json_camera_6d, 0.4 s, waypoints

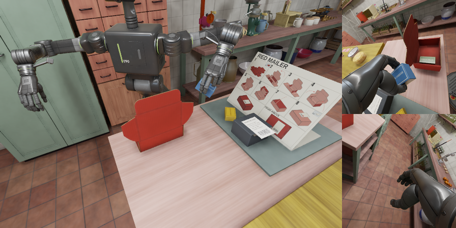R -613 -47 832, 4 78 62, 27 59 -76, 57, tips 15 10 125, 21 83 126, 4 83 125, -12 84 121, -27 85 109. L 150 -115 745, -13 71 69, 44 -58 68, 48, tips 15 -13 124, 24 -76 126, 7 -76 125, -10 -42 56, -22 -42 51. Base. Camera 1430, -4 -78 -62
{"right": {"position": [-0.613, -0.047, 0.832], "rotation": [0.962, -0.202, 0.187, 0.271, 0.592, -0.759], "gripper": 0.057, "thumb": [0.015, 0.010, 0.125], "index": [0.021, 0.083, 0.126], "middle": [0.004, 0.083, 0.125], "ring": [-0.012, 0.084, 0.121], "little": [-0.027, 0.085, 0.109]}, "left": {"position": [0.150, -0.115, 0.745], "rotation": [-0.891, -0.387, 0.237, 0.436, -0.584, 0.684], "gripper": 0.048, "thumb": [0.015, -0.013, 0.124], "index": [0.024, -0.076, 0.126], "middle": [0.007, -0.076, 0.125], "ring": [-0.010, -0.042, 0.056], "little": [-0.022, -0.042, 0.051]}, "base": [0.000, 0.000, 0.000]}

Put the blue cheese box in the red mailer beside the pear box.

{"right": {"position": [-0.614, -0.047, 0.831], "rotation": [0.962, -0.202, 0.187, 0.271, 0.591, -0.760], "gripper": 0.057, "thumb": [0.015, 0.010, 0.125], "index": [0.021, 0.083, 0.126], "middle": [0.004, 0.083, 0.125], "ring": [-0.012, 0.084, 0.121], "little": [-0.028, 0.084, 0.110]}, "left": {"position": [0.049, -0.091, 0.787], "rotation": [-0.762, -0.397, 0.512, 0.631, -0.632, 0.449], "gripper": 0.033, "thumb": [0.015, -0.025, 0.123], "index": [0.024, -0.071, 0.125], "middle": [0.006, -0.069, 0.124], "ring": [-0.010, -0.042, 0.056], "little": [-0.021, -0.041, 0.051]}, "base": [0.000, 0.000, 0.000]}
